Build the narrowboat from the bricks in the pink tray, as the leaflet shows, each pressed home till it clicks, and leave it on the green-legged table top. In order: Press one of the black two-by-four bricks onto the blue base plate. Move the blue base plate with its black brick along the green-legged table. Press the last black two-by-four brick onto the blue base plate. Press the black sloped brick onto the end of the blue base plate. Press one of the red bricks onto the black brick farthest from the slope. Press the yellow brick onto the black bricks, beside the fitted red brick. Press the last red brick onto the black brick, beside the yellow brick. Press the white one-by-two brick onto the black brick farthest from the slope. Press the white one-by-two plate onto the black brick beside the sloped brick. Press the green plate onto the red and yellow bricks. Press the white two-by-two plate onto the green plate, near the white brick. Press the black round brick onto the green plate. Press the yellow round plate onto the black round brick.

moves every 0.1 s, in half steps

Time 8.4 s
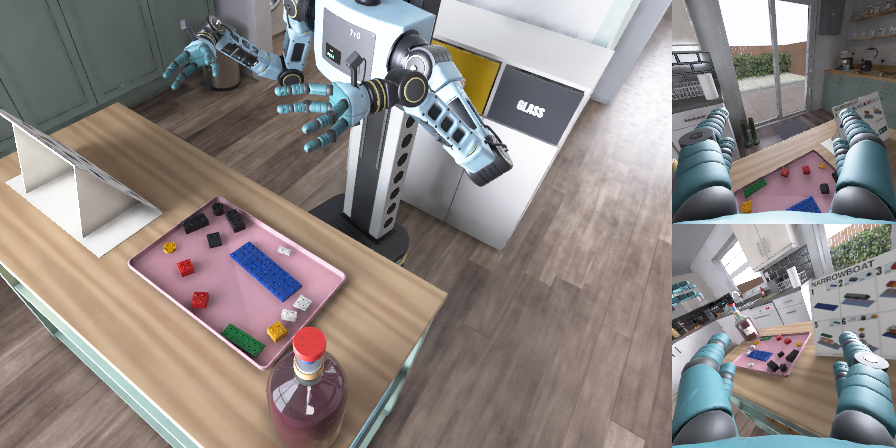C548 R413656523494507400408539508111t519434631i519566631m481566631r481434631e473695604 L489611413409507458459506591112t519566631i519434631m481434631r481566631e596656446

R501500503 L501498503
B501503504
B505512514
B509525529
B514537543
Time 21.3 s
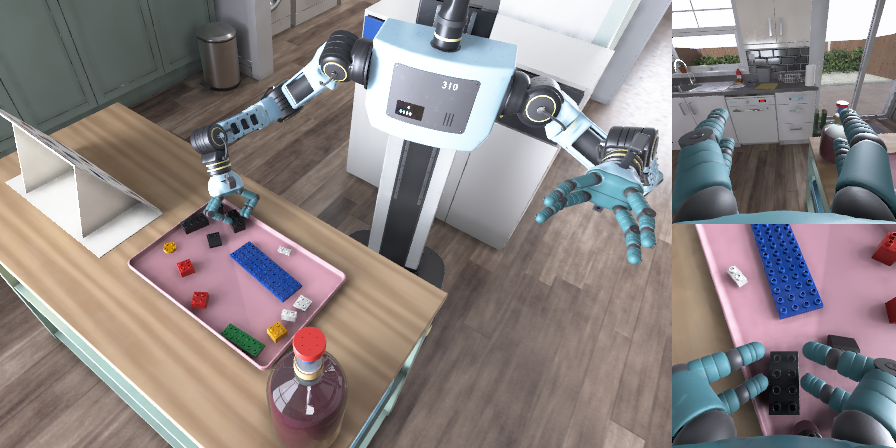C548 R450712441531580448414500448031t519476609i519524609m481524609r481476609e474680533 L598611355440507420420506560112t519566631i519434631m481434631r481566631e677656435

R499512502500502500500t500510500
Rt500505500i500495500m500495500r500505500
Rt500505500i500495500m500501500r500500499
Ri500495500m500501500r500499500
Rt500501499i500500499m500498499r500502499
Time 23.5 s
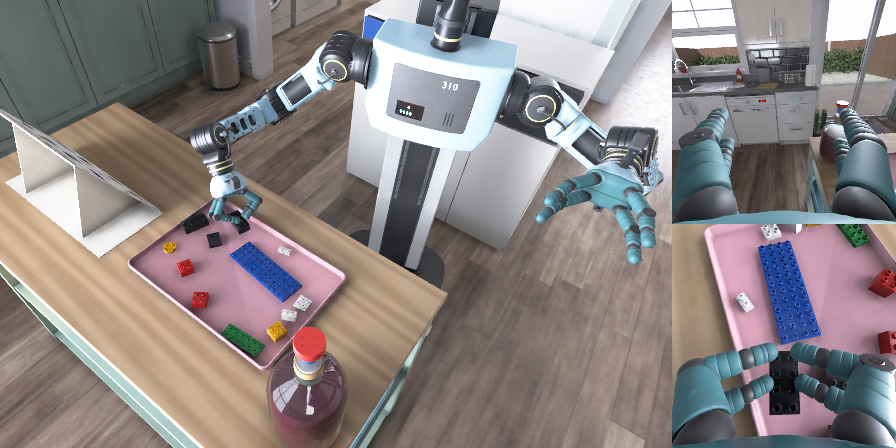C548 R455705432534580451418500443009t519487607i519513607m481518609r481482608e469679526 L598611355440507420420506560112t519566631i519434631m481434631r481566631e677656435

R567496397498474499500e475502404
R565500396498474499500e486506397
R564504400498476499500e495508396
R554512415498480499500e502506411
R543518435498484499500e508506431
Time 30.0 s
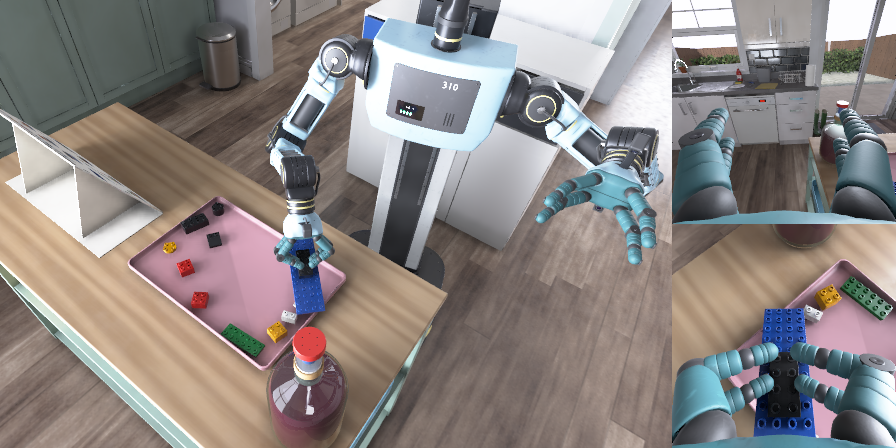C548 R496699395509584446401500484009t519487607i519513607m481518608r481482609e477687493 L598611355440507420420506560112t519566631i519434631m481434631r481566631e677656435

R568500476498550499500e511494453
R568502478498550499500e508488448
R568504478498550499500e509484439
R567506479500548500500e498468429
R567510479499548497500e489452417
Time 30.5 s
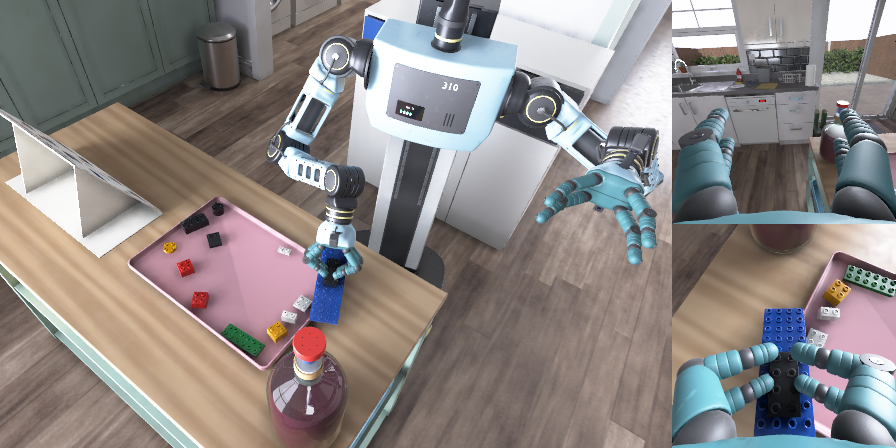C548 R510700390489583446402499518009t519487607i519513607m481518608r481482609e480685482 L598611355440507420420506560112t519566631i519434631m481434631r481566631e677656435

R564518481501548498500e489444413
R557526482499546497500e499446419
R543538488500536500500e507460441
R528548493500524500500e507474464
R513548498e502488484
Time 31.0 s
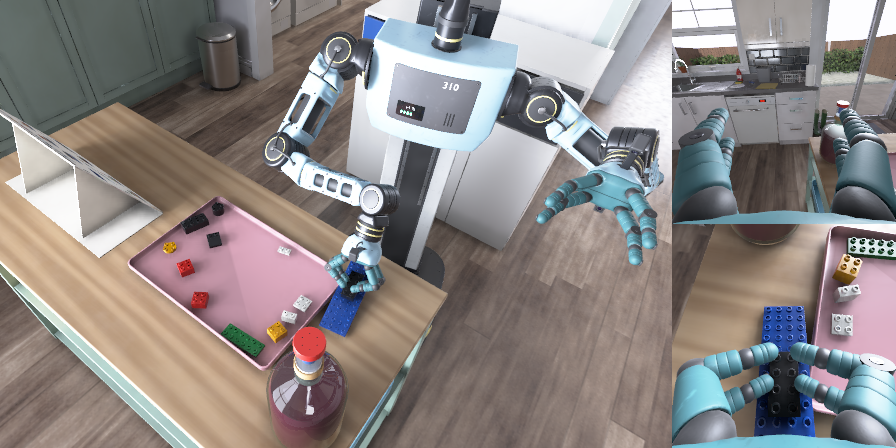C548 R519706387476583450410499543009t519487607i519513607m481518608r481482609e479676468 L599611354440507420420506560112t519566631i519434631m481434631r481566631e677656435

R506540502500504500500e498494493
R501530503e495494496
R499522504e493492495
R499518504e491490495
R497516501m500498501e491490495
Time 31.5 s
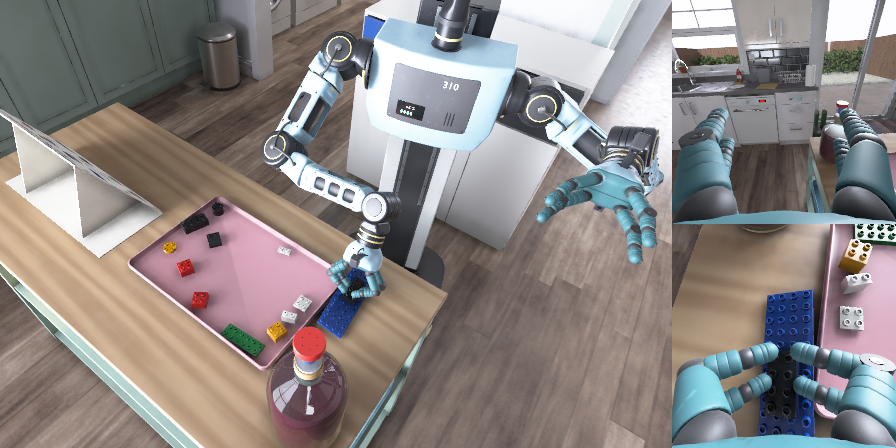C548 R520711387475583450410499544009t519487607i519513607m481517606r481480610e478674466 L599611355440507420420506560112t519566631i519434631m481434631r481566631e677656435

hold
Rr500506497
hold
hold
R499504502
R502498501e496490492
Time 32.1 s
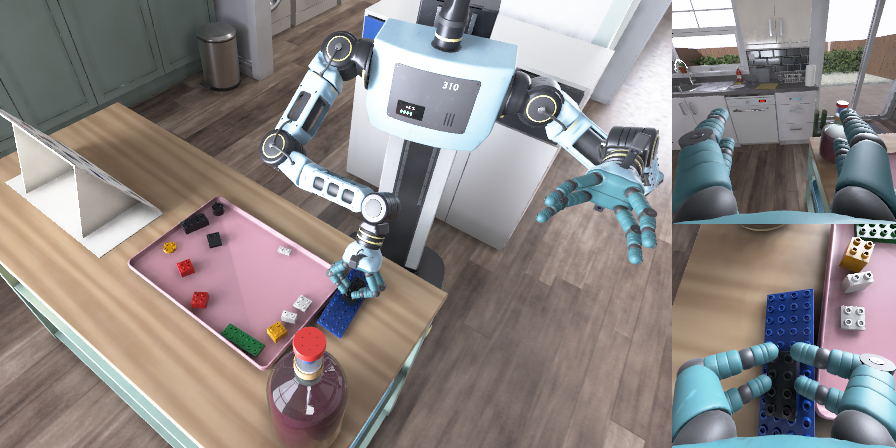C548 R520711387475584451410500544009t519487607i519513607m481517606r481480609e478672465 L599611355440507420420506560112t519566631i519434631m481434631r481566631e677656435

R508494496e500484483
R516490491e504478476
R525490484e513476469
R530492481e517472464
R530498481e519474464
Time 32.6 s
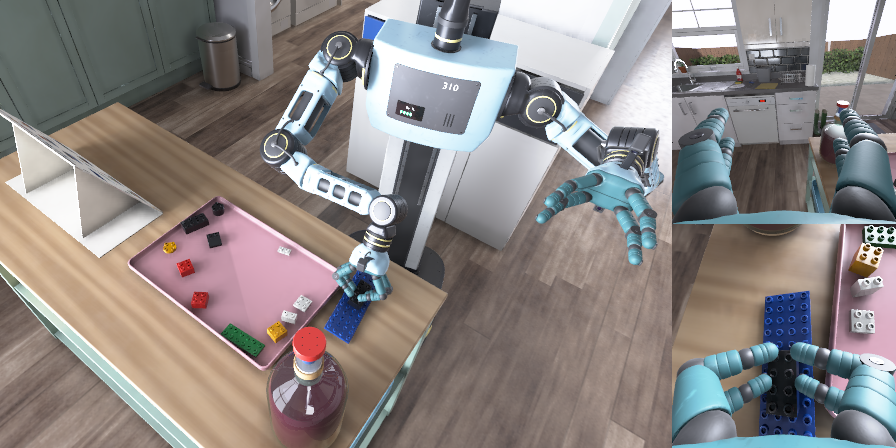C548 R524710384475583451410499544009t519487607i519513607m481518608r481480609e479669461 L599611355440507420420506560112t519566631i519434631m481434631r481566631e677656435

R528502482m500496498e520478469
R522506487e517482476
R516510491e512486483
R508510496e507486488
R504510499e502486490
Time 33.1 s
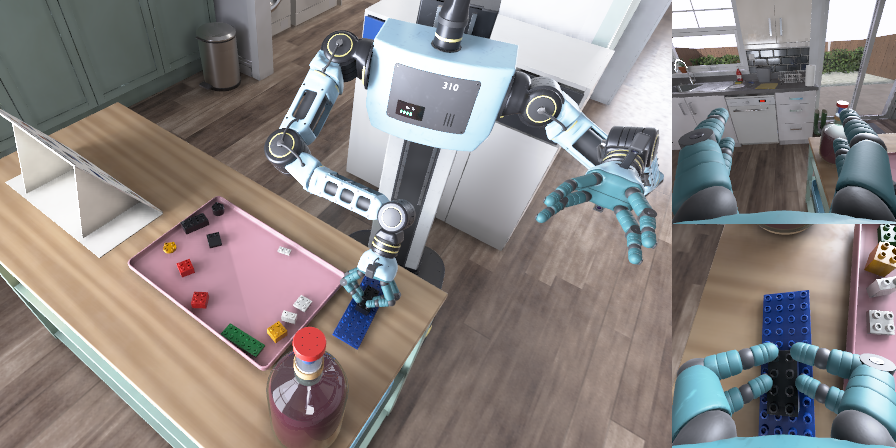C548 R528711381475583450410499544009t519487607i519513607m481519608r481481609e482665456 L598611355440507420420506560112t519566631i519434631m481434631r481566631e677656435

R500508500e499486491
Re498488493
R497504501t500501500i500499499m500494498r500505498
Rm500495498
hold
Ri500499500
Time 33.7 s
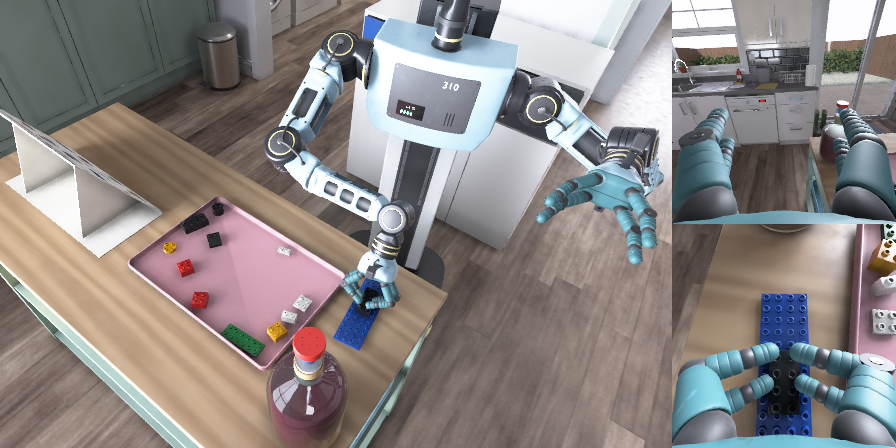C548 R528712381475583451410499544007t519488607i519512606m481518608r481482608e481662455 L599611355440507420420506560112t519566631i519434631m481434631r481566631e677656435

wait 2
Rt500499501i500501501m500496499r500504499e499494496
R499500502t500494502i500506502m500500499r500500499
R499496502t500489502i500510503m500504501r500496501e497482490
R499494502t500489501i500511502m500506501r500494501e497480490
R499488504m500506501
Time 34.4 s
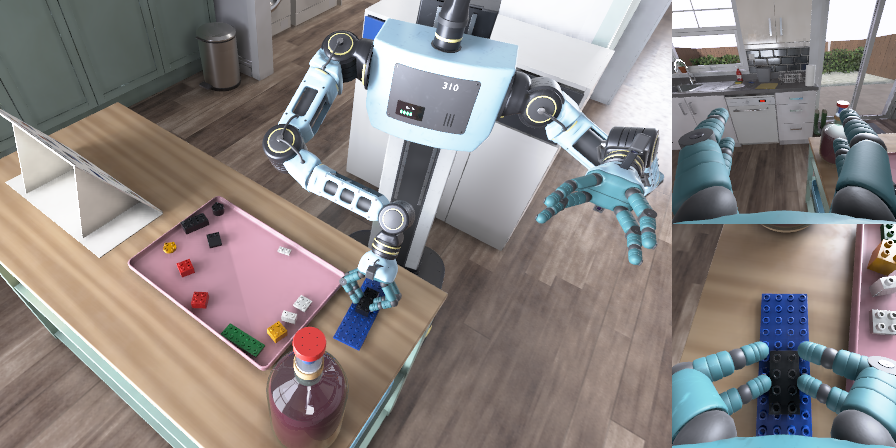C548 R528712381475583451410499544027t519478609i519521609m481522609r481478609e481660454 L598611355440507420420506560112t519566631i519434631m481434631r481566631e677656435

R497480503
R499470504
R494462504
R476460513500504500500
R453464524500506500500
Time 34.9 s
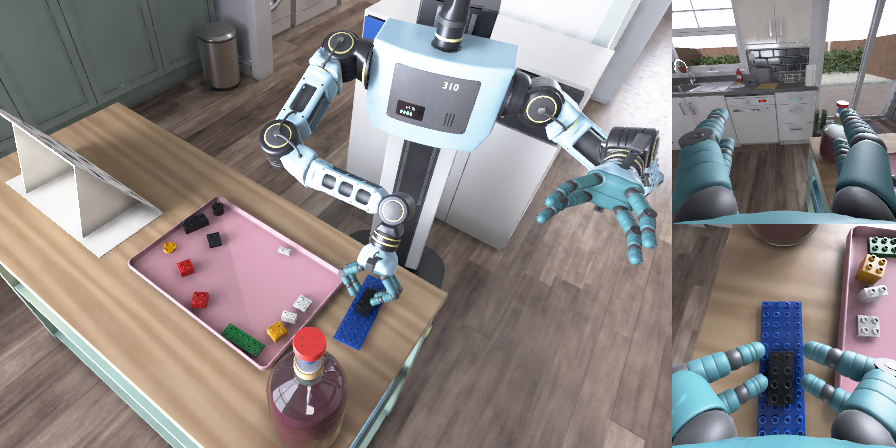C548 R526706382475583451411499545032t519476609i519524609m481524609r481476609e479657453 L599611355440507420420506560112t519566631i519434631m481434631r481566631e677656435

R421474542500510500500
R398482553497512501500
R382488562497516501500
R374492565497516501500
R374496567499518502500
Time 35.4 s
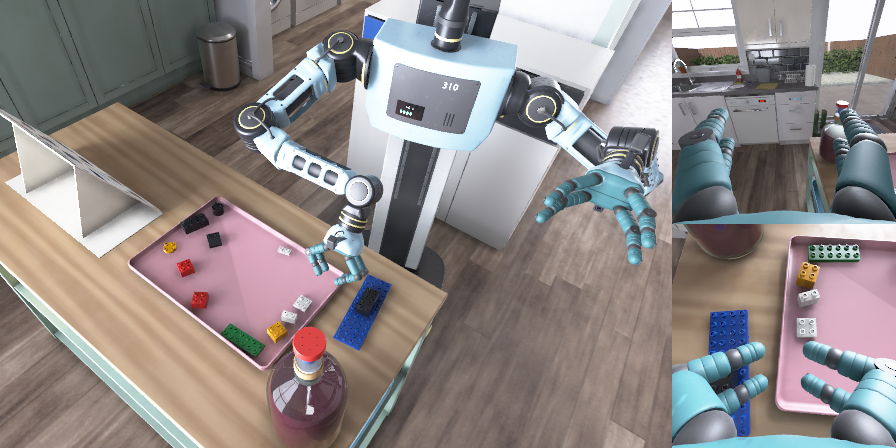C548 R505702393470582452415500552032t519476609i519524609m481524609r481476609e464655465 L598611355440507420420506560112t519566631i519434631m481434631r481566631e677656435

R372498566499518502500
R372498566499518502500
R372498566499516502500
R374498567499516502500
R374498567499516502500
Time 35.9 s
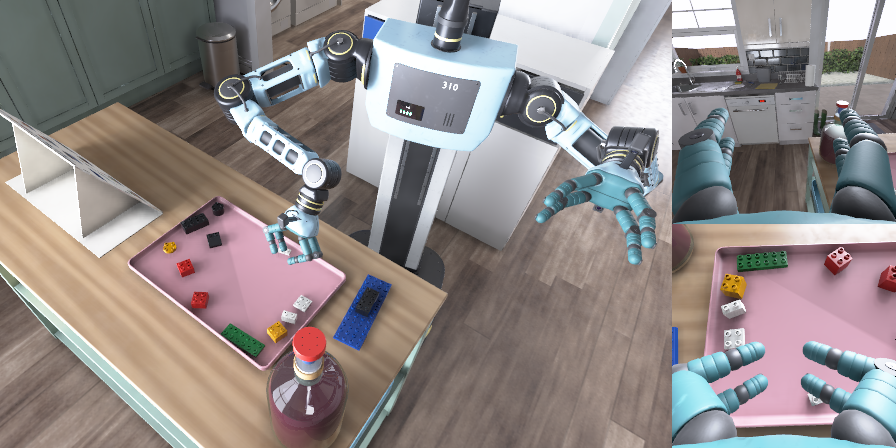C548 R480702406464582455421500562032t519476609i519524609m481524609r481476609e450649485 L598611355440507420420506560112t519566631i519434631m481434631r481566631e677656435

R374498565499516502500
R374500567499516502500
R374500565499518502500
R374500567499518502500
R376500568499516502500
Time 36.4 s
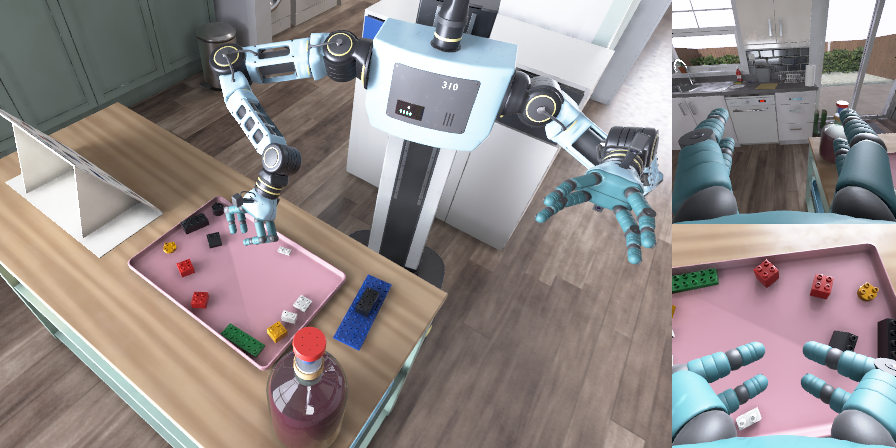C548 R454702419459581459429500570032t519476609i519524609m481524609r481476609e444641506 L598611355440507420420506560112t519566631i519434631m481434631r481566631e677656435

R376500568499516502500
R376502568499516502500
R376502566499516502500
R377504564497516501500
R382506562497516501500
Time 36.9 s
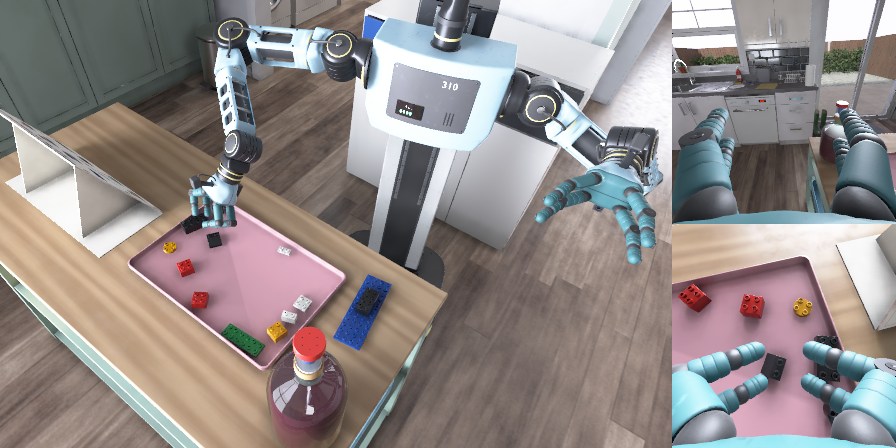C548 R429703432454581463437500578032t519476609i519524609m481524609r481476609e445632522 L598611355440507420420506560112t519566631i519434631m481434631r481566631e677656435

R397512554499514502500
R420516546499512502500
R451514529
hold
R494502506
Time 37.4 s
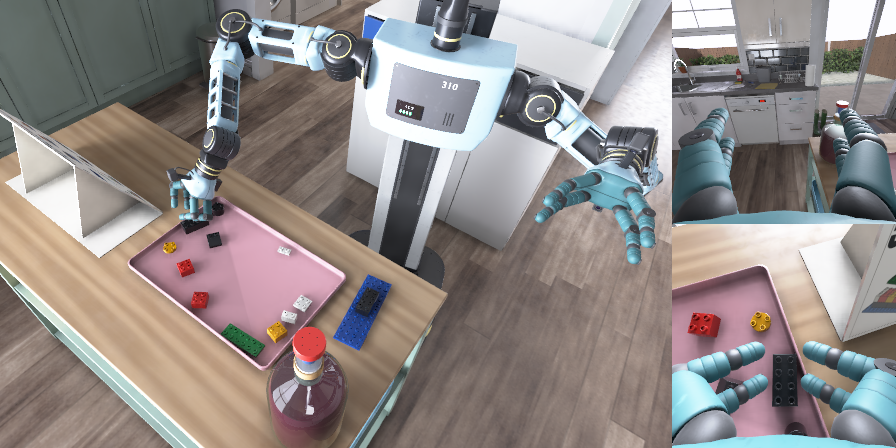C548 R416706439451580465442500581032t519476609i519524609m481524609r481476609e446629527 L598611355440507420420506560112t519566631i519434631m481434631r481566631e677656435

hold
hold
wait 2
R504510501
R505522504
R505534504
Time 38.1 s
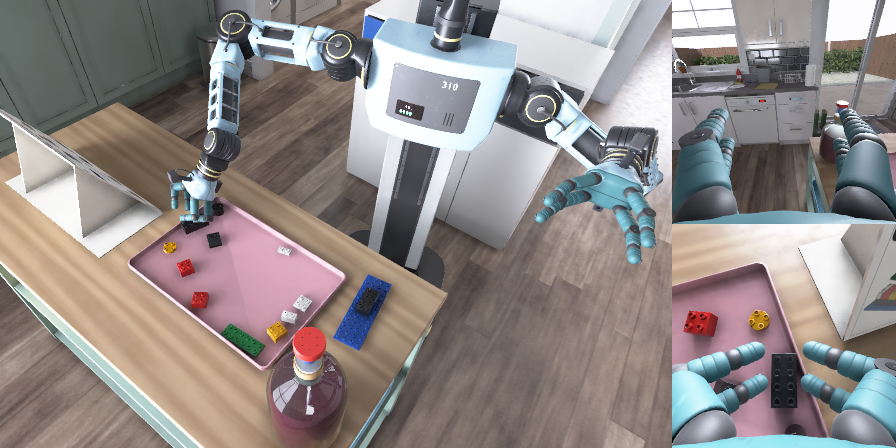C548 R416708439451580465442500582032t519476609i519524609m481524609r481476609e446629527 L598611355440507420420506560112t519566631i519434631m481434631r481566631e677656435

R503536503
R504530501
R503520503t500506500i500494500m500494500r500506500
R501510503t500501499i500499499m500498499r500501499
Rt500503499i500496498m500496498r500504498
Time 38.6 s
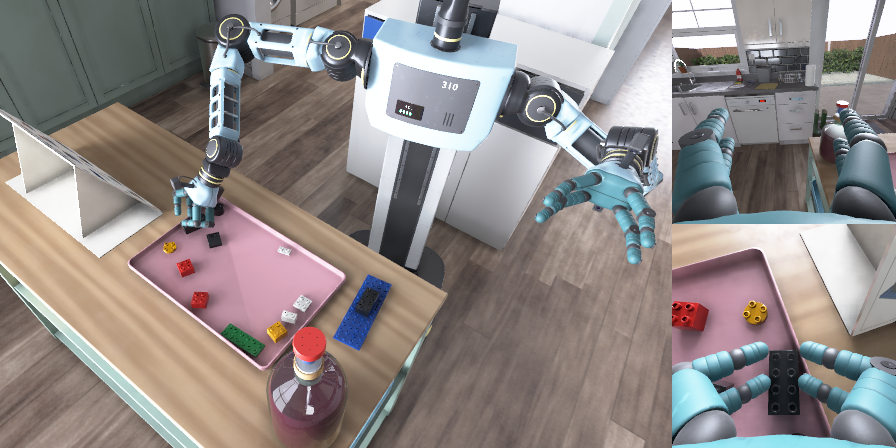C548 R416713439451580465442500581026t519479609i519522609m481521609r481479609e446631525 L598611355440507420420506560112t519566631i519434631m481434631r481566631e677656435

R500502500t500505500i500495500m500495500r500505500
Rt500504501i500496501r500504501
Rt500504501i500496501m500499501r500499501
Rr500500501
R500500500t500501499i500498499m500497499r500503499
R500496500t500501498i500497497m500495497r500505497
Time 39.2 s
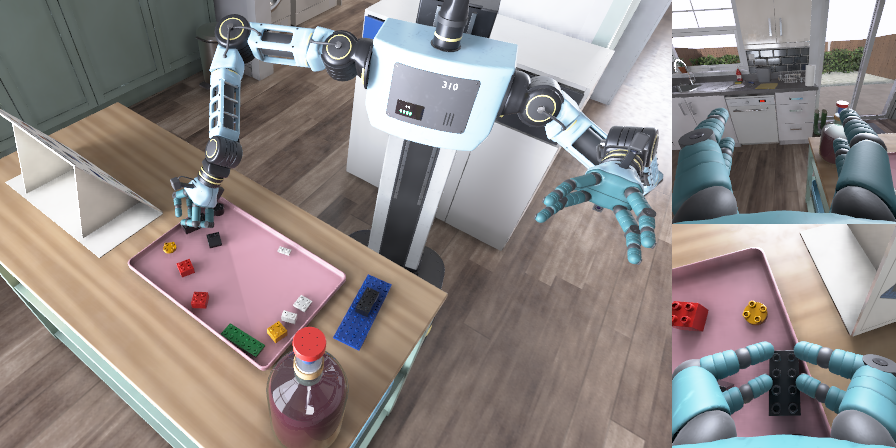C548 R416713439451580465442500581016t519484609i519516609m481519609r481481609e446631525 L598611355440507420420506560112t519566631i519434631m481434631r481566631e677656435

R500492500i500498498r500505498
R503482499t500502499i500497498m500495498r500505498
R513464492m500495498
R530446481499496502500
R559442462499492502500i500499500
